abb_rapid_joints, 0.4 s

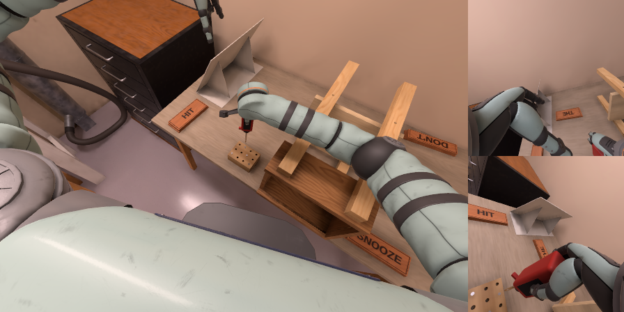R joints 62 10 -66 82 52 -96 99, 482 85 983, 1 -1 -100, 99 16 1, 37, tips 13 16 105, 17 65 105, 3 66 106. L joints 75 74 -52 113 99 -77 93, 499 182 1255, 3 -39 -92, -100 -5 -1, 60, tips 13 10 103, 13 -88 104, 5 -36 62. Torso joints 377. Base. Head 15 61. Camera 67 20 1489, 44 12 -89, 26 -97 0
T_ROB_R: MoveAbsJ [61.6,10.4,-65.9,82.2,52.4,-95.8,99.3], vmax, fine, tool0;
T_ROB_R: g_MoveTo 36.8;
T_ROB_R: Set_thumb [12.6,16.0,104.6];
T_ROB_R: Set_index [17.4,65.2,105.1];
T_ROB_R: Set_middle [3.3,65.6,105.5];
T_ROB_L: MoveAbsJ [74.9,74.0,-51.8,113.1,99.2,-77.5,92.8], vmax, fine, tool0;
T_ROB_L: g_MoveTo 60.2;
T_ROB_L: Set_thumb [12.5,10.4,103.3];
T_ROB_L: Set_index [12.7,-88.5,104.0];
T_ROB_L: Set_middle [4.9,-36.4,62.0];
Set_torso [377.2];
Set_base [0.0,0.0,0.0];
Set_head [15.2,61.3];

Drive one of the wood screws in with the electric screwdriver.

T_ROB_R: MoveAbsJ [60.7,10.0,-66.8,80.9,50.3,-93.1,98.4], vmax, fine, tool0;
T_ROB_R: g_MoveTo 21.8;
T_ROB_R: Set_thumb [13.8,35.3,100.4];
T_ROB_R: Set_index [17.0,52.8,103.0];
T_ROB_R: Set_middle [3.5,58.3,104.0];
T_ROB_L: MoveAbsJ [74.8,74.0,-51.8,113.1,99.2,-77.4,92.7], vmax, fine, tool0;
T_ROB_L: Set_thumb [12.5,10.4,103.4];
T_ROB_L: Set_index [12.7,-89.5,104.0];
T_ROB_L: Set_middle [5.5,-36.9,61.6];
Set_base [-0.1,0.1,0.0];
Set_head [15.1,61.2];
